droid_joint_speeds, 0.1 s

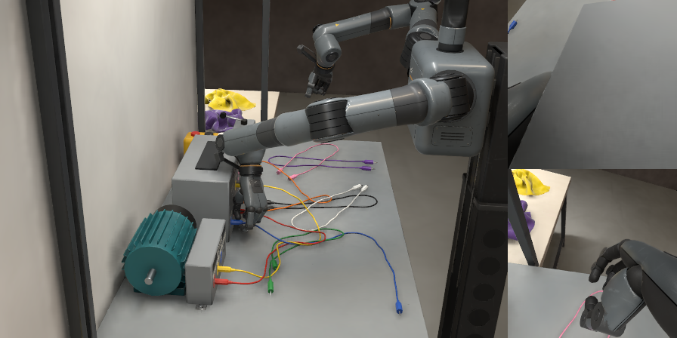R joints 99 121 -110 123 -114 81 -41, 410 -472 203, 37 5 -93, -29 -94 -17, 10, tips 17 28 108, 26 64 109, 6 44 75, -13 40 67. L joints 78 43 -94 72 -100 86 2, 574 180 37, 36 -4 -93, 59 -76 26, 10, tips 13 -28 107, 26 -66 109, 6 -43 69, -13 -42 61. Torso joints 728. Base. Camera 388 1640 847, 9 -91 -40, -99 -11 1

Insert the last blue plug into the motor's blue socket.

[0.00, -0.01, 0.00, 0.00, 0.00, 0.00, 0.01, 0.90, 0.000, 0.000, 0.000, 0.000, 0.000, 0.000, 0.000, 0.000, 0.000, 0.000, 0.000, 0.000, 0.00, 0.02, 0.00, 0.02, 0.00, 0.00, 0.00, 0.90, 0.011, -0.001, 0.004, 0.000, 0.000, 0.000, 0.000, 0.000, 0.000, 0.001, 0.002, 0.012, 0.000, 0.000, 0.000, 0.00]
